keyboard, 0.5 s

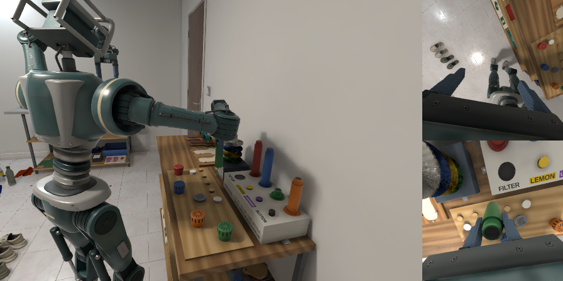R 58 375 974, 7 100 3, 29 1 -96, 38. L -524 80 1142, 0 100 0, 90 0 -44, 110. Base. Camera 583, 2 32 95, 100 -5 0

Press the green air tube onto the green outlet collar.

R> d63 r5 s101 x12
